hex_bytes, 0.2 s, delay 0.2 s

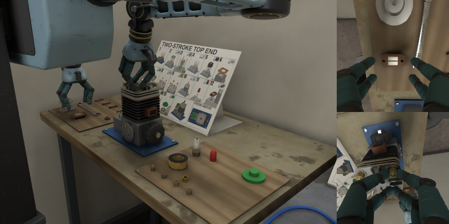R -97 218 852, -16 95 26, -86 0 -52, 7, tips 18 -12 130, 19 12 131, -19 4 130, -19 -6 130. L -341 349 1067, 0 100 0, 76 0 65, 64, tips 18 40 131, 19 -40 131, -19 -40 131, -19 40 131. Base. Camera 412, 0 34 94, 100 0 0

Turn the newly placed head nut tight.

7FE7DC8008B0806A16FFF8008008008008008008008008008008008008008008008008008006D1800800800800800800800800800800800800800800800
